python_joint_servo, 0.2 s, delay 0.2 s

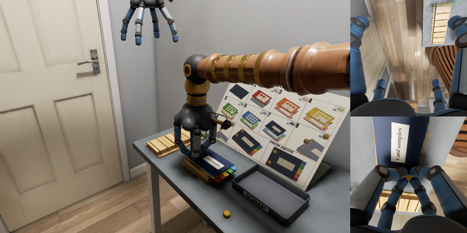R joints -2 66 -99 83 67 -80 -55, 529 218 64, -1 -1 -100, -81 58 0, 12, tips 0 -16 179, 16 0 179, 1 16 179, -16 0 178. L joints 82 88 -82 102 89 -98 150, 589 582 392, -1 0 -100, 64 -77 0, 195, tips 0 110 179, 110 0 179, 0 -110 179, -110 0 179. Torso joints 452. Base. Camera 122 -224 496, 53 72 -45, 80 -60 0
right.servo_j([-0.034, 1.148, -1.720, 1.455, 1.162, -1.390, -0.959])
right.gripper.move(0.012)
right.move_thumb(0.000, -0.016, 0.179)
right.move_index(0.016, 0.000, 0.179)
right.move_middle(0.001, 0.016, 0.179)
right.move_ring(-0.016, 0.000, 0.178)
left.servo_j([1.424, 1.533, -1.429, 1.772, 1.561, -1.719, 2.613])
left.gripper.move(0.195)
left.move_thumb(0.000, 0.110, 0.179)
left.move_index(0.110, 0.000, 0.179)
left.move_middle(0.000, -0.110, 0.179)
left.move_ring(-0.110, 0.000, 0.179)
torso.move(0.452)
base.move(0.000, 0.000, 0.000)

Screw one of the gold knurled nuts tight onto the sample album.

right.servo_j([-0.028, 1.063, -1.625, 1.456, 1.065, -1.476, -0.191])
right.gripper.move(0.000)
right.move_thumb(0.000, -0.008, 0.174)
right.move_index(0.005, -0.001, 0.173)
right.move_middle(-0.002, 0.005, 0.173)
right.move_ring(-0.005, -0.001, 0.173)
